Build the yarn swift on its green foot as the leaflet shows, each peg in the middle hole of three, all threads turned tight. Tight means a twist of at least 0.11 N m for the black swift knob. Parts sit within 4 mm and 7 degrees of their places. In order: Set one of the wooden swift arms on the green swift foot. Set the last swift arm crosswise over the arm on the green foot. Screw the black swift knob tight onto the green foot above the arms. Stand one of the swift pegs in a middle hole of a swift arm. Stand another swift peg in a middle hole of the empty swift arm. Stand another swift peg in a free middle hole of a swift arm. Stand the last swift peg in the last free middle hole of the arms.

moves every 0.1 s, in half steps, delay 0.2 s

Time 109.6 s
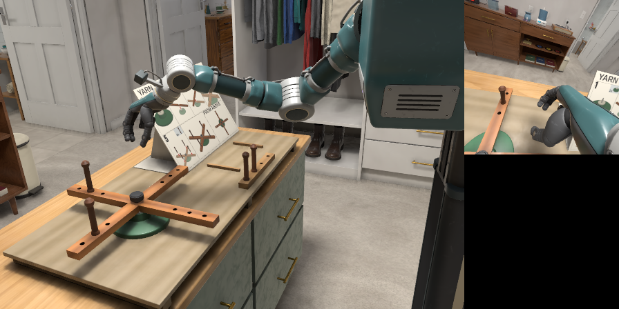C524 R438598511475594477428497569042t515519624i523576626m507576625r490540566l479539559e549581526

R606504534497504499500
R606504536497504499500e610470545
R606504536497504499500
R606506536497504499500
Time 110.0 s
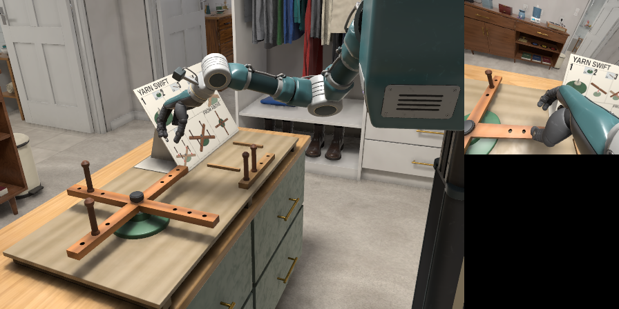C524 R460599519473594477430498571042t515519624i523576626m507576625r490540566l479539559e570578535

R607504533497504499500
R606504534499504498500
R606504534500504500500e618468489
R604508535500504500500e618490463
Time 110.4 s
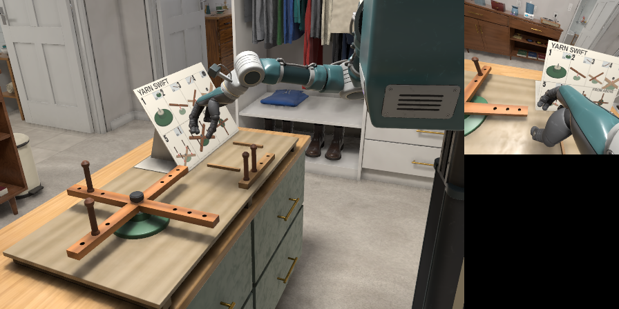C524 R478600525473593476431499573042t515519624i523576626m507576625r490540566l479539559e588571540

R606512536499504498500e619496447
R604516537499504498500e611488444
R600522536499506498500e603488439
R583536530
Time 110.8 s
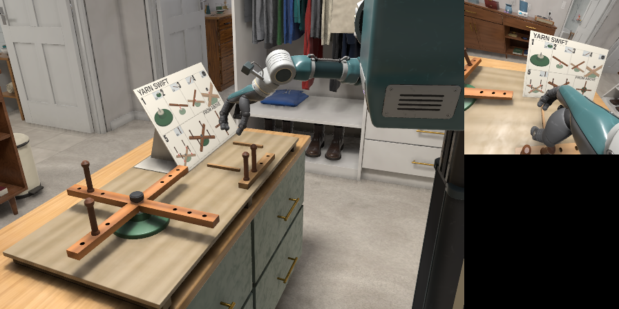C524 R502601534472593476433499574042t515519624i523576626m507576625r490540566l479539559e618565532

R558548522500504500500
R532552511
R514544503500502500500
R504528499
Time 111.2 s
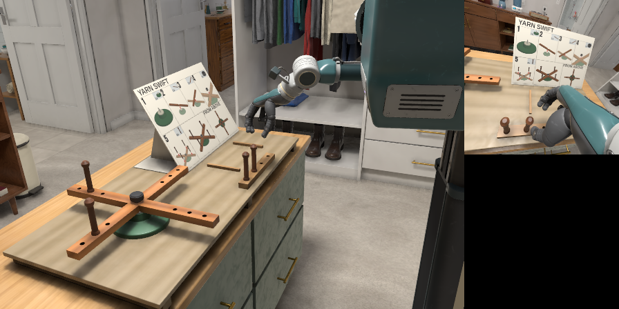C524 R516608539471593477435499576042t515519624i523576626m507576625r490540566l479539559e629564524

hold
hold
hold
R493516494t500504500i500495500m500495500
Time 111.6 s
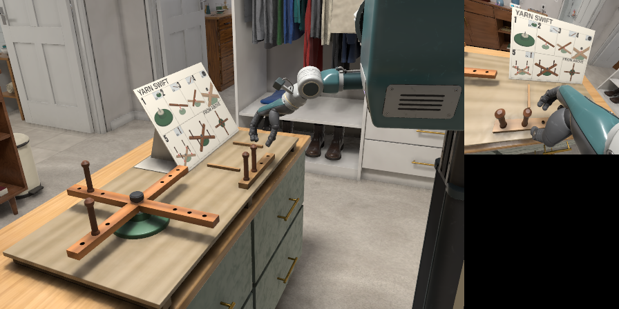C524 R518614540471593477436499577042t515519624i523576626m507576625r490540566l479539559e631566521

R486534491
R479544485t500504500i500495500m500495500
R478542481t500503500i500495500m500495500
R480536482t500503500i500495500m500495500
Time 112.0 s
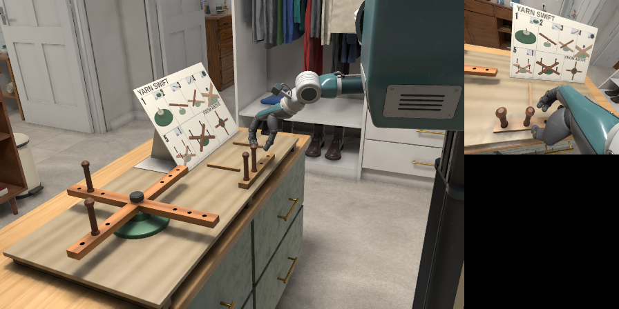C524 R515620539471593477436499577033t515522624i523571626m507571625r490540566l479539559e628570520

R483526485t500503500i500494500m500495500e485516499
R490514491t500503500i500494500m500495500e491506504
R496506495t500503500i500494500m500495500e496502501
R501504497t500503500i500494500m500495500
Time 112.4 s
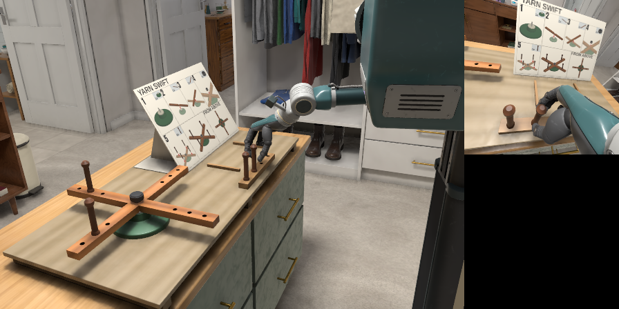C524 R512625536471593477436499577025t515525624i523565626m507565625r490540566l479539559e625574518

Rt500504500i500494500m500495500
R499502498t500504500i500495500m500495500
R499500498t500504500m500496500
Rt500504500
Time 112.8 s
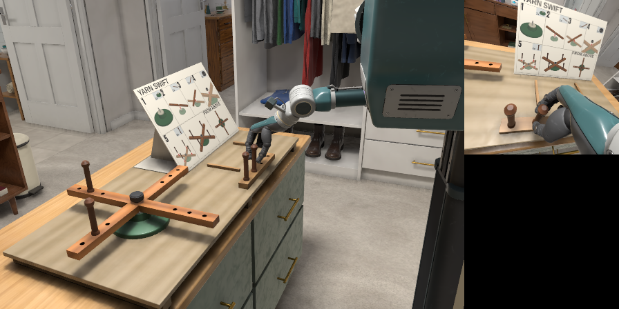C524 R512626536471593477436499577013t515530624i523557626m507558625r490540566l479539559e625575518

Rt500504500
Rt500502499i500497499m499498499
Rt500508498i499494498m499495498r500500498l500500498
Rt501513496i498492497m499492496r500500497l501500497
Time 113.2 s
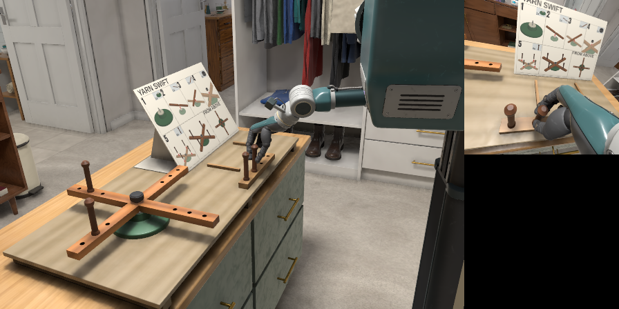C524 R512626536471593477436499577009t516532624i524556626m507557626r490540566l479539559e625575518

Rt501515495i498493497
Rt501515495i499492497m500492496r500500497l501501497
Rl501499498
hold
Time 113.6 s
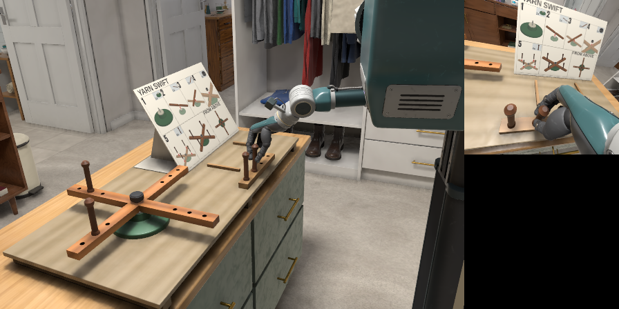C524 R512626536471593477436499577006t515534624i523554625m506556625r490540563l479539556e625575518

Rm499493497l501499499
Ri498494498
hold
Rt502514496
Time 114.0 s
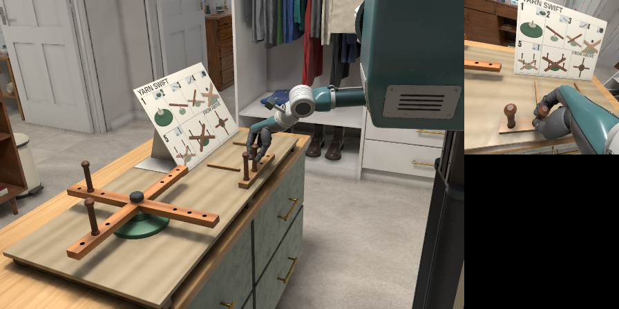C524 R512626536471593477436499577005t515534624i524553625m506556625r490540561l480538555e625575518

hold
hold
hold
hold
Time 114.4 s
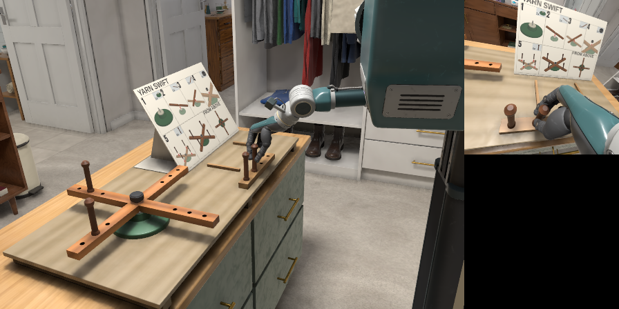C524 R512626536471593477436499577005t515534624i524553625m506556625r490540561l480538555e625575518

R499480498
R499460498
R499446498
R499446498
R499464498
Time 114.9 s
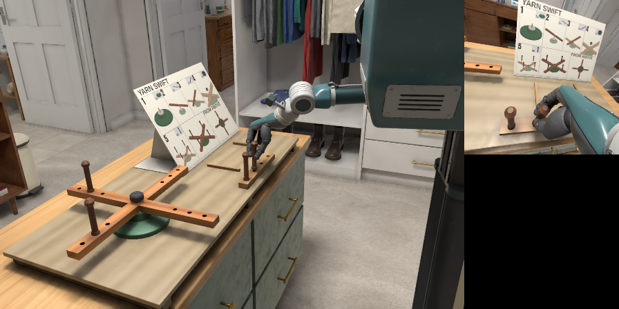C524 R512622536471593477436499577005t515534624i524553625m506556625r490540561l480538555e625574519

R499486496
hold
hold
hold
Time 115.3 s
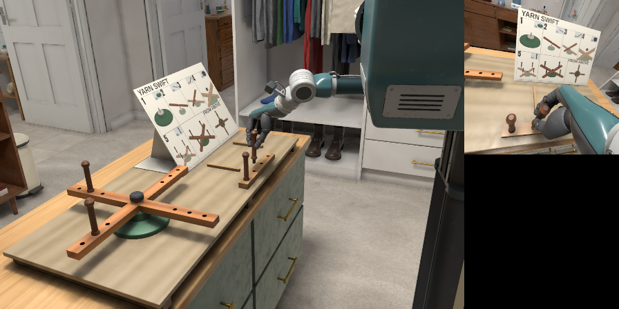C524 R512615536471593477436499577005t515534624i524553625m506556625r490540561l480538555e625571521

R490474502500496500500
R479448502500494500500
R463422493500490500500e466466556
R453416479502488499500e454464563
R447426452502486499500e442468561
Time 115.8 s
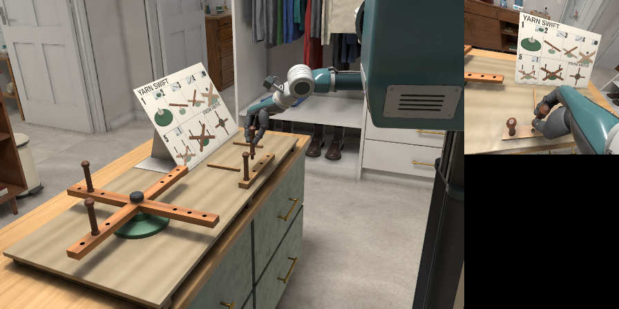C524 R509609536472593476434499575005t515534624i524553625m506556625r490540561l480538555e622568527

R444446427502486499500e432482552
R447470407502486499500e424494542
R450488399502488499500e420506531
R454496393500488500500e416526515
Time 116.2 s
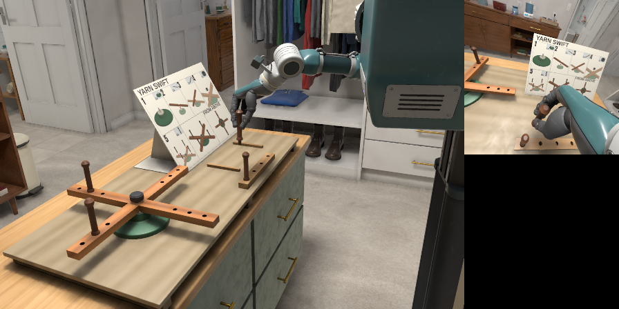C524 R499595525475593475427499568005t515534624i524553625m506556625r490540561l480538555e608563539

R454498393500486500500
R454498393500486500500
R454498391502486499500
R455500391502486499500
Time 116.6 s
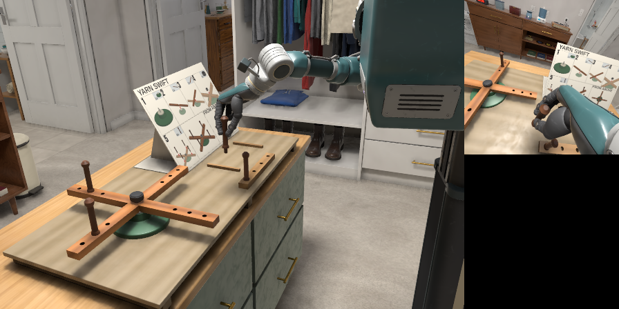C524 R491595507477594474422499563005t515534624i524553625m506556625r490540561l480538555e595569540

R456504393502486499500
R456514397503486501500
R456526403501486502500
R461536416500488500500
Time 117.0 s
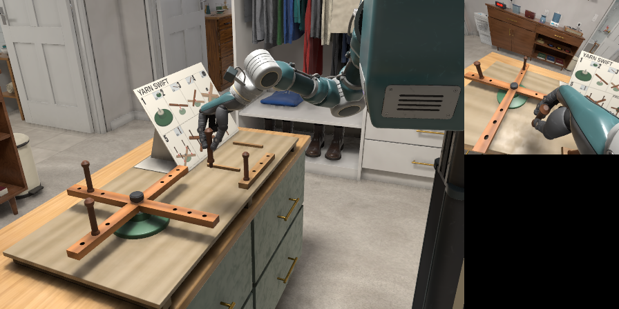C524 R481595483481594473416498554005t515534624i524553625m506556625r490540561l480538555e570586527

R469540431502490499500
R476538449502492499500
R484532463500494500500
R490516480
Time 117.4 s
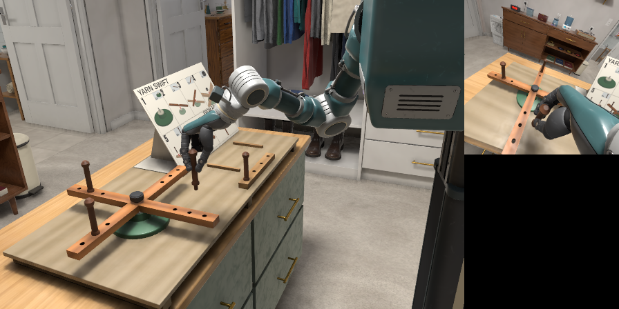C524 R473603467484595473412498547005t515534624i524553625m506556625r490540561l480538555e561592517

hold
R501498497501500502500
R502500499
hold
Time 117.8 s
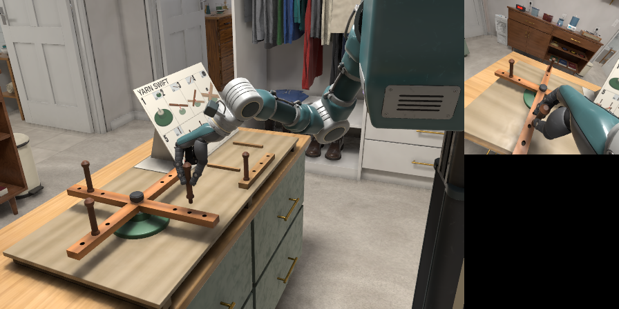C524 R471606464484595472411498545005t515534624i524553625m506556625r490540561l480538555e561593515

hold
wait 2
R504498499
hold
hold
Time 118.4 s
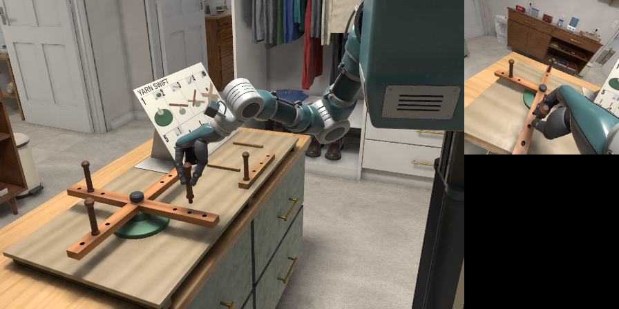C524 R471606464484595472411498545005t515534624i524553625m506556625r490540561l480538555e561593515

hold
R500502496
R500504494e497496503
R499508492502500499500
R497508493
R496508491503500501500
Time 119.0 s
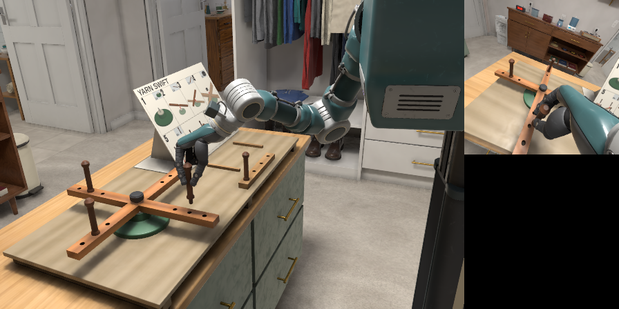C524 R471607464484595473411498545005t515534624i524553625m506556625r490540561l480538555e561593516

R496508491
R499508492
R500510494
R500510496
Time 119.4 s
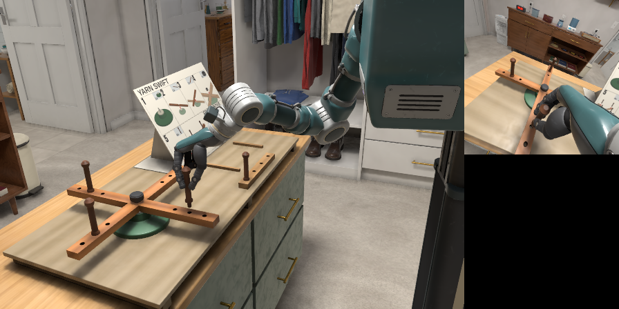C524 R470609463483595474411497545005t515534624i524553625m506556625r490540561l480538555e560594514

R501512497
R501510497
R501510497
R501510497
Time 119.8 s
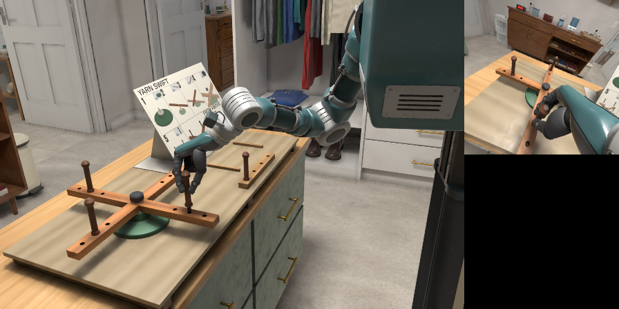C524 R470611462483595474411497545005t515534624i524553625m506556625r490540561l480538555e561594514

R501512497
R501512497
R501510497
R501510497
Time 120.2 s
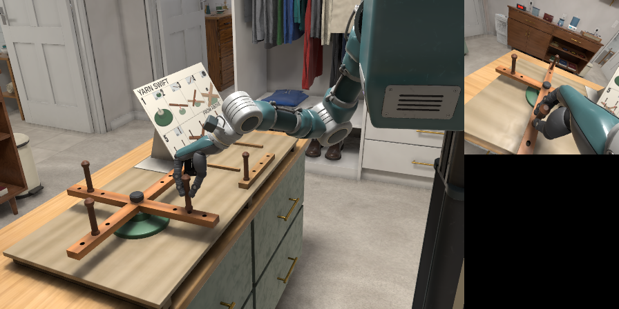C524 R470613462483595474411497545005t515534624i524553625m506556625r490540561l480538555e562594514

R501510497
R501508497
hold
hold
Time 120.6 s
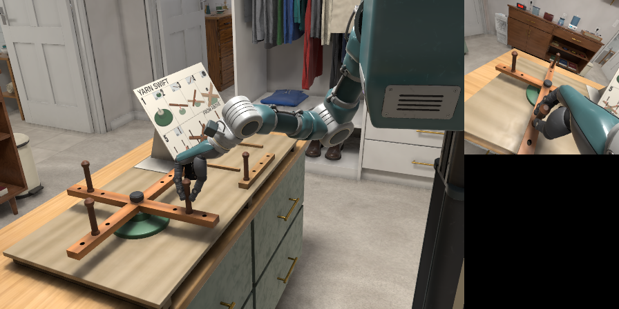C524 R470616462483595474411497545005t515534624i524553625m506556625r490540561l480538555e563595513

hold
R501500497502500499500t501507498i499497499m500496498l500499500
R501498497t499500500i500499500m500499500l500500499
Rt500499500i500501500m500501500l500501500
R501496497t500499500i500502500m500502500l500501500
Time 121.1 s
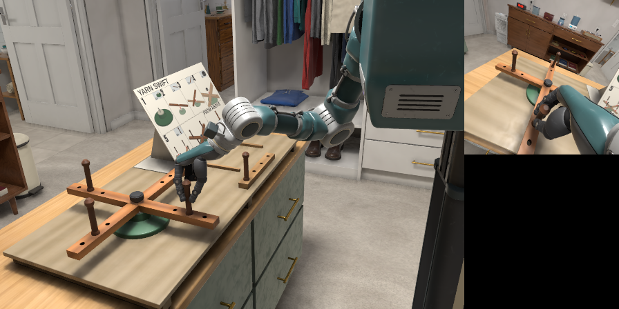C524 R470616462484595474411497545006t515534624i524554626m506556626r490540561l479538555e563595513

R502496499t500498500i500503500m500503500
R502492499t500498500i500503500m500503500
R504474505t500492500i500512500m500510500r500500502l500500502
R507450512500502500500t500487500i499515500m500514500
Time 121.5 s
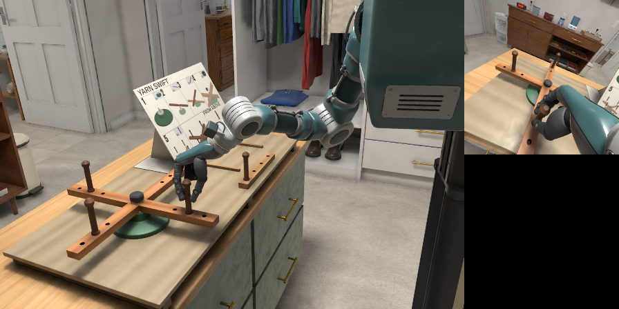C524 R470615462484595474411497545011t515532624i524556626m506559626r490540561l479539555e563595513

R515430528498506501500t500487500i499516500m500514500r500500502e491482527
R525424542498510501500t500493500r500500502l500500502e500478534
R539438562498512501500e526474546
R550460575498514501500r500500502l500500502e555468554
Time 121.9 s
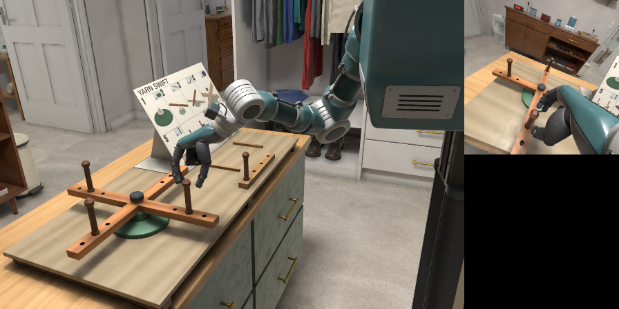C524 R472605466483595474412497548039t515519624i524573626m506573626r490540563l479539557e561593516

R559486585498514501500
R561500586498514501500l500500501
R561508586497514499500
R561508586497516499500
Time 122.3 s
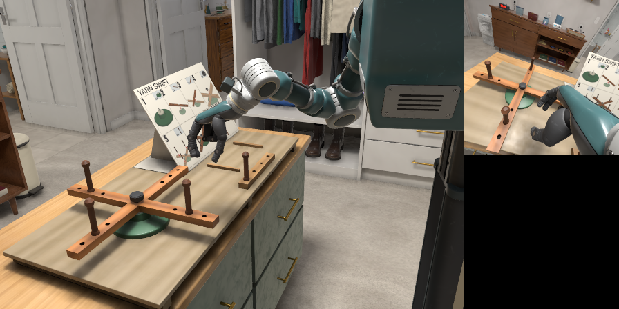C524 R482598482479594474417497556042t515518624i524575626m506575626r490540565l479539559e571587526

R559508586498516501500
R561508586498514501500
R561508586500514500500
R559510585500514500500e605444494
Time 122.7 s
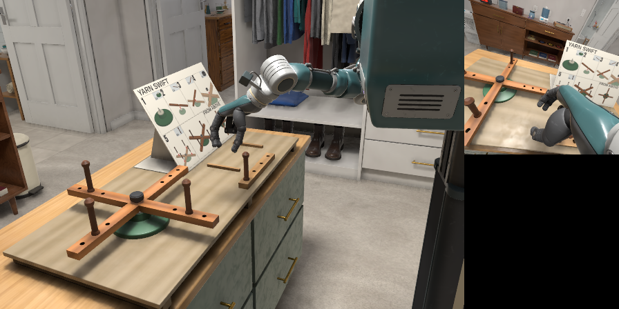C524 R495600502476594475424498565042t515518624i524575626m506575626r490540566l478539559e598570538

R559516585500514500500e604476464
R558524583500514500500e596488454
R548536567500514500500e570492460
R533548545498512501500e546506463
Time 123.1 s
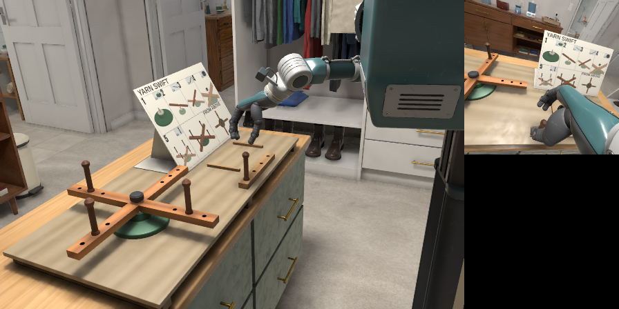C524 R507603520474593476431499572042t515518624i524575626m506575626r490540566l478539559e618561535

R516550524500508500500
R506544510500506500500
R503526501
hold
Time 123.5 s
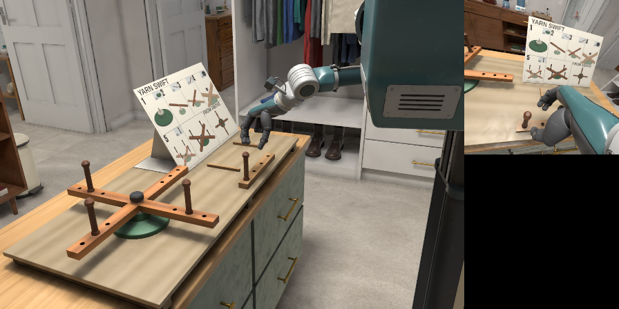C524 R511612526472593477435499576042t515518624i524575626m506575626r490540566l478539559e624563529

hold
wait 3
R497500499
hold
hold
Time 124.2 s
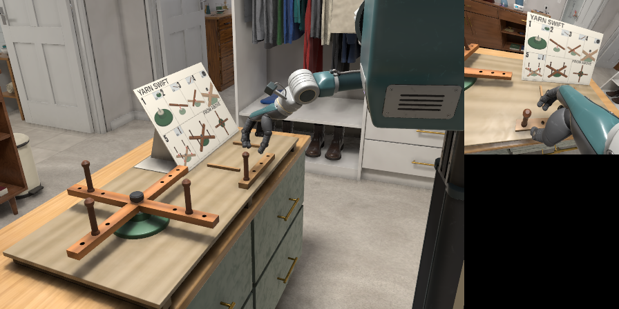C524 R511613527472593477436499577042t515518624i524575626m506575626r490540566l478539559e624564528

R499498498
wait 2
R493518494t500503500i500496500m500496500
R487536488t500505500i500494500m500494500
R483548483t500505500i500494500
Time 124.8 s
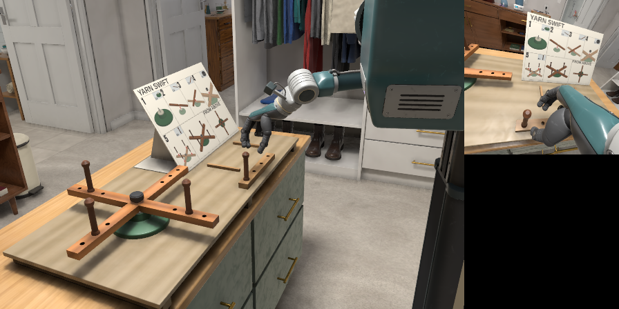C524 R511613527472593477436499577042t515518624i524575626m506575626r490540566l478539559e624565528

R480548482t500504500i500494500m500494500
R482540481t500504500i500494500m500494500e481528490
R483528483t500504500i500494500m500494500
R489516489t500504500i500493500m500494500
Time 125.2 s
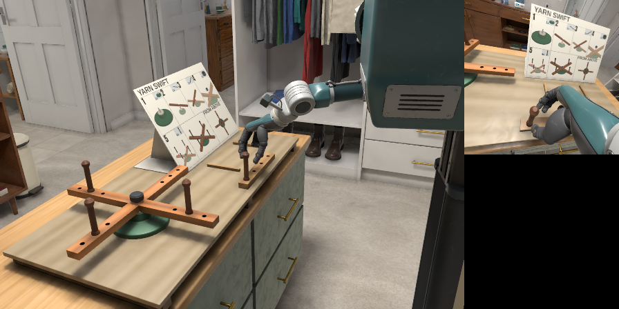C524 R507623524472593477436499577029t515523624i524567626m506568626r490540566l478539559e620572525

Rt500504500i500493500m500494500
R501502497t500505500i500493500m500494500
Rt500505500m500494499
R501502497t500505500i500497499
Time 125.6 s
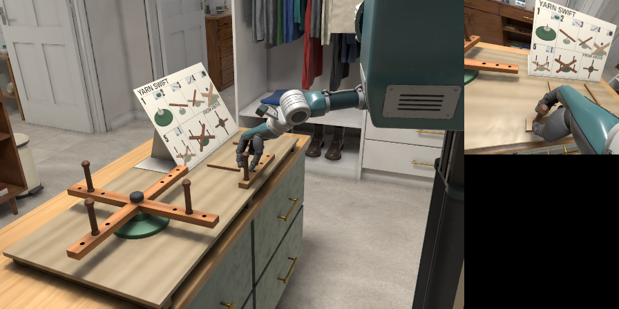C524 R505626522472593477436499577018t515527624i524560626m506561626r490540566l478539559e618574524

Rt500505500
Rt500503499i500497499
Rt500508497i499494498m500496498r500500499l501501499
Rt501513495i498491497m500493496r500500497l501501497
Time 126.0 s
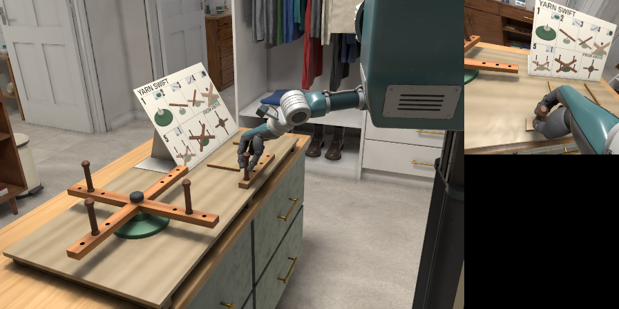C524 R506626522472593477436499577009t516532625i524556625m506556625r490540566l478539559e618574524

Rt501515495m500493496
Rm500492497r500500497l500500497
Rr500500497l500500498
Rl500500498
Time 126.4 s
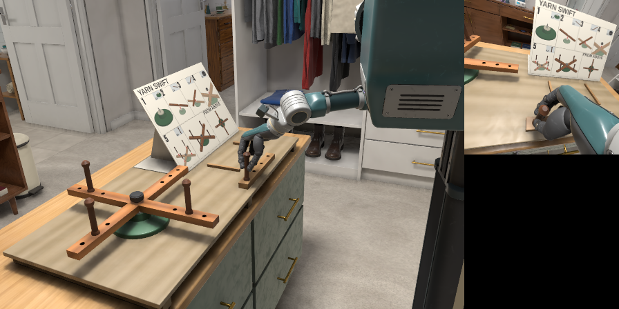C524 R506626522472593477436499577006t515534624i524554625m506556625r491540563l479540556e618575524

Rm499494497l502499499
hold
hold
hold
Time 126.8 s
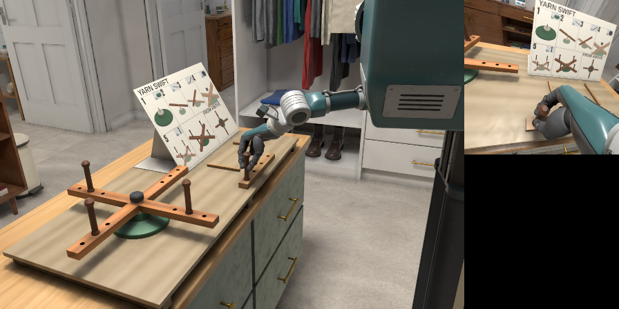C524 R506626522472593477436499577006t515533624i524554625m507556625r491540560l479539554e618575524

hold
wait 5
R499478498
R499458498
R501442497
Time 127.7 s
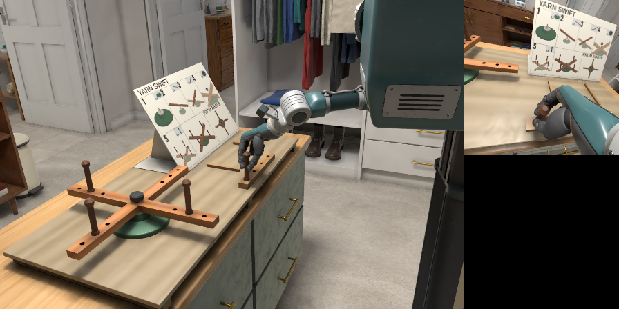C524 R506625522472593477436499577006t515534624i524554625m506556625r491540560l480539554e618574525

R501444497
R499462498
hold
hold
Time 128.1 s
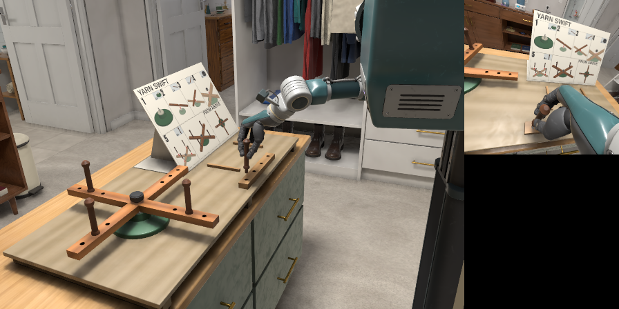C524 R506615522471593477436499577006t515534624i524554625m506556625r491540560l480539554e618571527

hold
R488474502e488486520
R474448506e471480535
R455426507502500499500e446478549
R441420504e422478554
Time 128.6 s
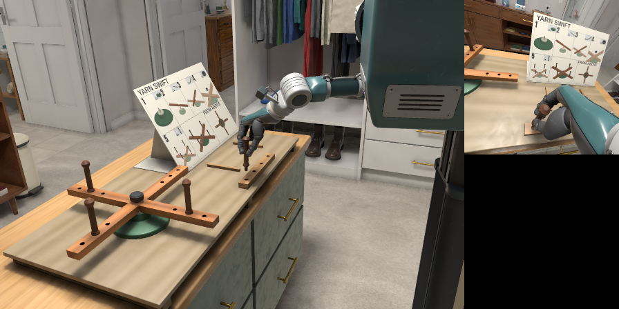C524 R504612523471593477436499577006t515534624i524554625m506556625r491540560l480539554e615568531

R425430495503500497500e401476560
R416448488e390502538
R406470479504500499500e384540504
R398488469
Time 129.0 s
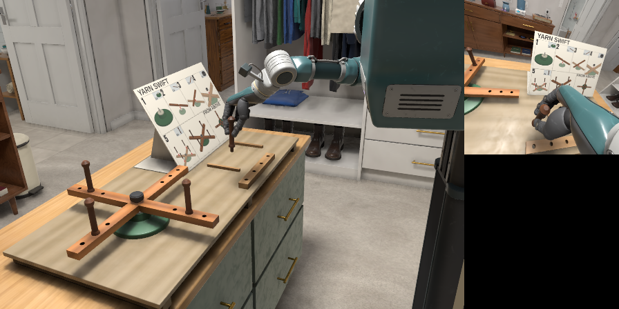C524 R494599523472594478436499577006t515534624i524554625m506556625r491540560l480539554e602565540

R394506464504498499500
R394520466
R406530472504500500500
R422538477
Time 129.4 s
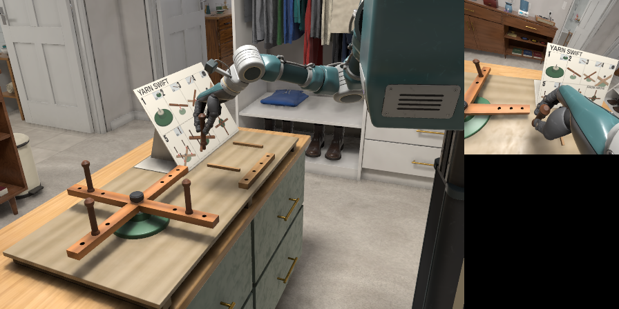C524 R471597518475595480436499577006t515534624i524554625m506556625r491540560l480539554e572578535

R442538484503500501500
R460534490
R477520496
R492510497
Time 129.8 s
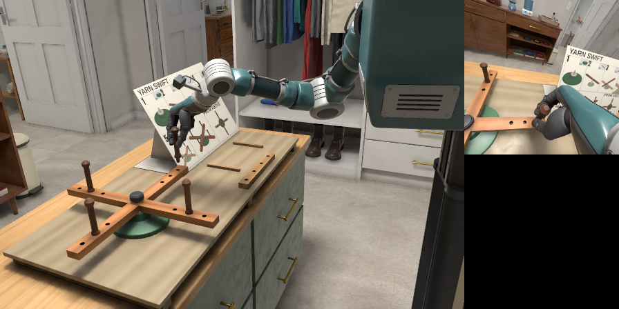C524 R456604514475595482436498576006t515534624i524554625m506556625r491540560l480539554e560583528

R499500498
hold
hold
R501498497502500499500
